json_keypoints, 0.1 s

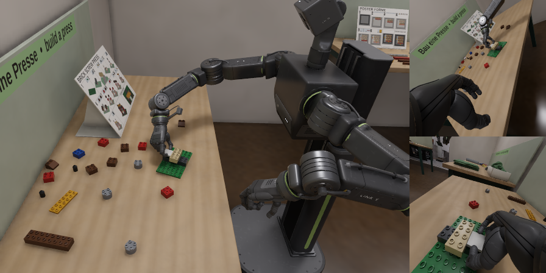R 541 17 42, -37 16 -92, 35 94 2, 17, tips 14 19 91, 15 58 92, 5 38 53, -9 36 47, -19 35 42. L 310 440 202, 0 0 -100, -82 57 0, 40, tips 12 -13 104, 20 -65 105, 6 -65 105, -9 -34 56, -18 -33 50. Base. Camera 520 915 737, -10 -82 -56, -99 7 8
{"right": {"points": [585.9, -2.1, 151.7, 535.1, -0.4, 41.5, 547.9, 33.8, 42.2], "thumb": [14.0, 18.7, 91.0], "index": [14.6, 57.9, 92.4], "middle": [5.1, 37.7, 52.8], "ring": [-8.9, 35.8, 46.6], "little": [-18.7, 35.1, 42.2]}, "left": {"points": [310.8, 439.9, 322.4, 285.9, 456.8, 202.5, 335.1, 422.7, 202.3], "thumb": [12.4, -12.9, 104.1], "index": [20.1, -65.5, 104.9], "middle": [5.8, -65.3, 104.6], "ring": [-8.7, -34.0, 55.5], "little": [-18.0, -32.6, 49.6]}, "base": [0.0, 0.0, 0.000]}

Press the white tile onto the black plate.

{"right": {"points": [585.7, -2.2, 149.0, 537.6, 6.7, 38.9, 545.1, 26.6, 39.3], "thumb": [13.5, 24.5, 88.3], "index": [16.0, 48.8, 88.4], "middle": [5.1, 37.7, 52.7], "ring": [-9.0, 36.0, 46.5], "little": [-18.2, 35.1, 42.6]}, "left": {"points": [311.0, 439.8, 322.3, 286.0, 456.7, 202.3, 335.2, 422.7, 202.2], "thumb": [12.4, -12.8, 104.1], "index": [20.0, -65.6, 104.9], "little": [-17.5, -32.5, 49.0]}, "base": [-0.1, 0.2, 0.000]}
